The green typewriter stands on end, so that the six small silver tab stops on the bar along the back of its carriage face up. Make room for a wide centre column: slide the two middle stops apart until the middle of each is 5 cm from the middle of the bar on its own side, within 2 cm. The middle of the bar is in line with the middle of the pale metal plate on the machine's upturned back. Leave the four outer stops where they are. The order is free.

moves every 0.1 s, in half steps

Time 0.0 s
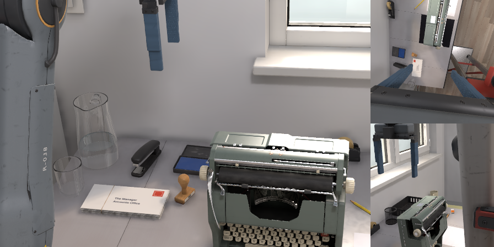C530 R482627537500600500480500402128e444560439

hold
R504504500502494499500
R512508498504486495500
R522514495507478492500
R530518493509470491500
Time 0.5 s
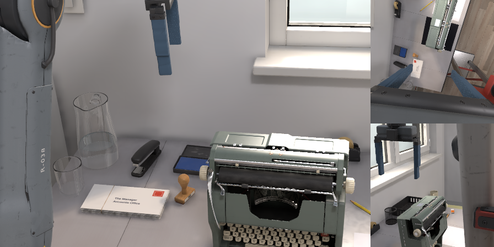C530 R485629537503600504492504400128e444560437

R537522492510466488500
R537524492510464488500
R535524493510464488500
R535526493510464488500
R533526494511464487500
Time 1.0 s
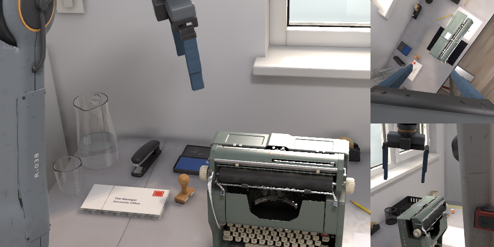C530 R495636535510598515526512404128e443558430

R532528492511464487500
R535530493511466490500
R533530494511464490500
R533530494511464487500
R533530494511466487500
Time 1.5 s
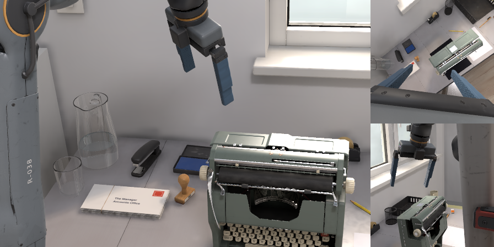C530 R504644534513595530558517420128e442557424

R533532494510464488500
R533534494510464488500
R530534493511466487500
R530534493511466487500
R530534493510464488500
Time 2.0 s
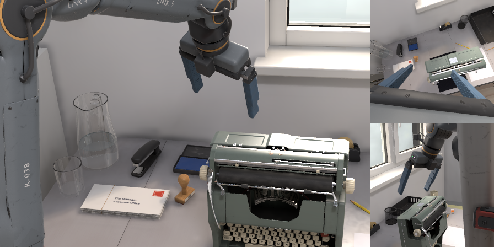C530 R512653532511590543582516445128e443556422

R532536492510464488500
R530538493510464488500
R530536493510466488500
R527536495509470491500
R518534495506478495500
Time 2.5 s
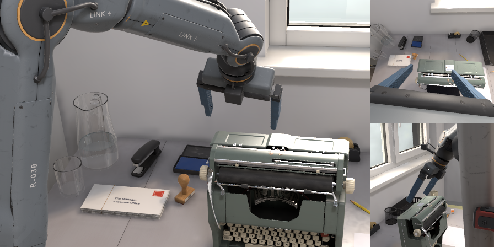C530 R519662530505585552595512472128e449558424

R508528498504488495500
R502522499
R499514498
R500510500
R500504500
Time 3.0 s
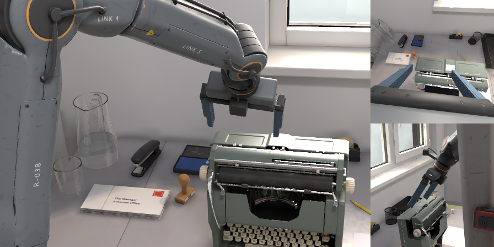C530 R520667530504584554597511477128e451558426

R500502500
hold
hold
R502502499
R504508500
R508516503500498500500
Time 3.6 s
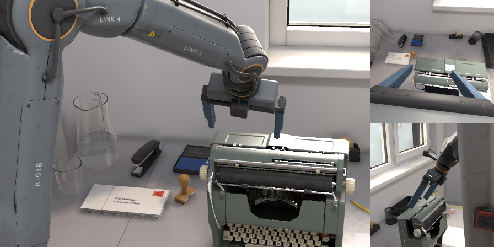C530 R521669530504584554597510477128e452558426

R508522503
R505522502
R500520500
R500518500
R500516500
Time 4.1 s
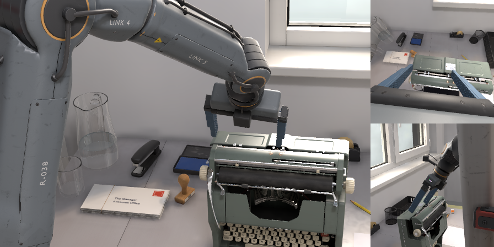C530 R522674531503584554597510478128e455560429

R500512500
R498506501
R496502502
R488500502
R479500504
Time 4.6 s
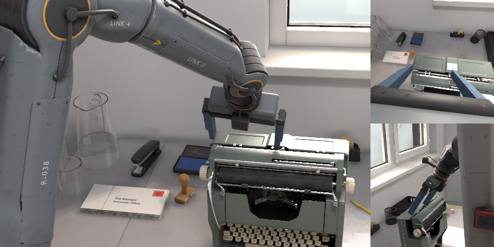C530 R520676531503584554597510478128e455560429

R471498506
R470500507
R468500508
R470500507
R478500505
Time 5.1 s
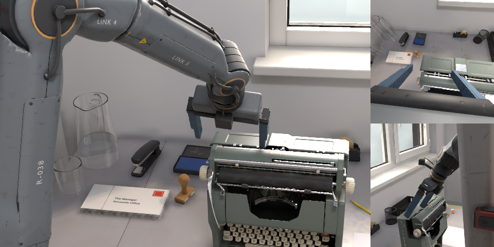C530 R513676533504584554597510477128e451559428

R488500502
R504500498
R518500495
R537498492
R548498489
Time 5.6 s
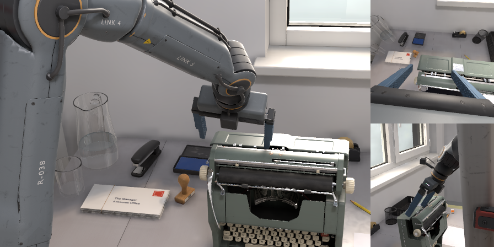C530 R517675532503584554597510478128e452559429

R553500488
R554500488
R550500488
R546500489
R537500492
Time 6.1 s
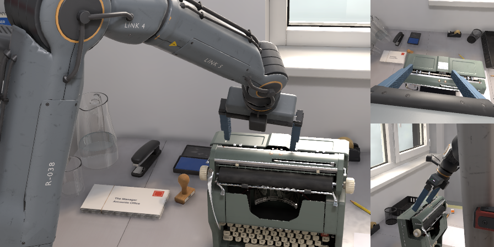C530 R530676529503584554597511478128e459561431

R522500495
R510500497
hold
R502500499
hold
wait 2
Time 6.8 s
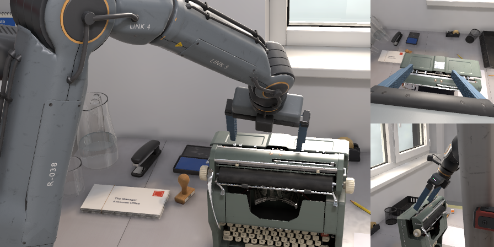C530 R532676528503584554597511478128e461562431

R497490499
R495478498
R493464495
R490454489
R487438480
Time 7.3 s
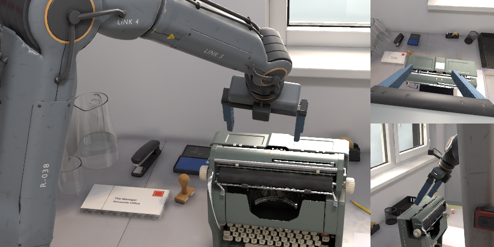C530 R531669527503584554597510478128e457560428

R485424472
R484418465
R484424465
R486442473
R491464482
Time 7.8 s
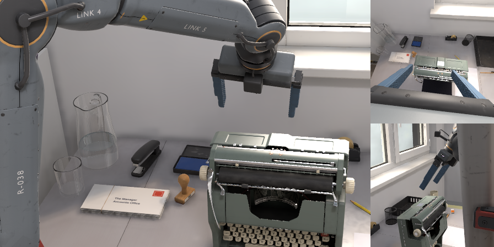C530 R526649519504584554597510478128e446556418

R495484491
hold
hold
hold
hold
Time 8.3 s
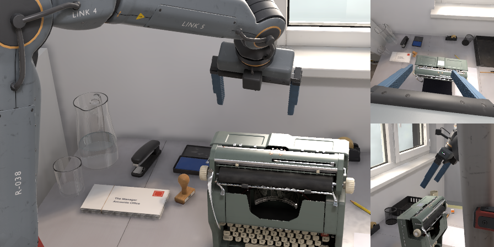C530 R526648518503584554597510478128e445556417

hold
hold
hold
hold
hold
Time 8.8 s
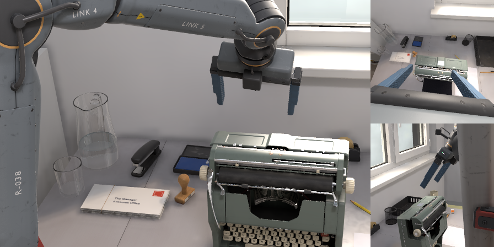C530 R526648518503584554597510478128e445556417

done
